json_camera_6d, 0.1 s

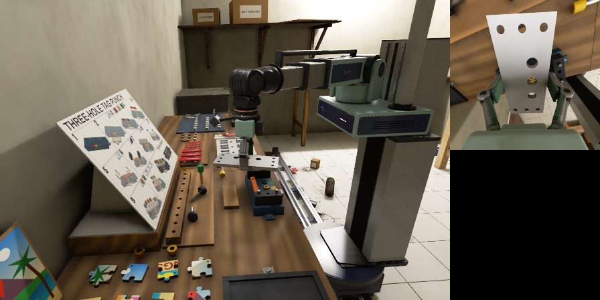R 64 33 763, 4 93 38, 25 -37 89, 76. Base. Camera 443, -3 -93 -37
{"arm": {"position": [0.064, 0.033, 0.763], "rotation": [-0.969, -0.059, 0.241, 0.245, -0.375, 0.894], "gripper": 0.076}, "base": [0.000, 0.000, 0.000]}

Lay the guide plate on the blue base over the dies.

{"arm": {"position": [0.081, 0.033, 0.764], "rotation": [-0.728, -0.231, 0.645, 0.684, -0.298, 0.665], "gripper": 0.065}, "base": [0.000, 0.000, 0.000]}
